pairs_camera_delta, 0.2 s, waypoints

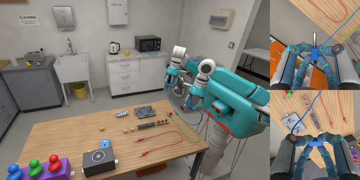R 225 -37 943, -16 87 47, -79 17 -59, 17, tips 0 -15 122, 16 0 122, 0 16 123, -16 0 122. L 296 86 738, -13 89 44, -16 -46 87, 17, tips 0 14 122, 16 0 122, 0 -16 123, -16 0 122. Base. Camera 829, -1 -86 -51

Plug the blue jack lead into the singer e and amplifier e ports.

R: position x=+13 y=-7 z=+9 rotation rx=-0.7 ry=+14.6 rz=+5.8 grip=-15 thumb thumb_x=-1 thumb_y=+25 thumb_z=-17 index index_x=-39 index_y=+2 index_z=-39 middle middle_x=-1 middle_y=-41 middle_z=-43 ring ring_x=+40 ring_y=+2 ring_z=-40 | L: position x=+15 y=-3 z=+1 rotation rx=+2.0 ry=-10.4 rz=-7.9 grip=-15 thumb thumb_x=+1 thumb_y=-25 thumb_z=-17 index index_x=-41 index_y=-4 index_z=-41 middle middle_x=+1 middle_y=+42 middle_z=-45 ring ring_x=+39 ring_y=-4 ring_z=-38 | base forward=+0 left=+0 turn_left=+0.0
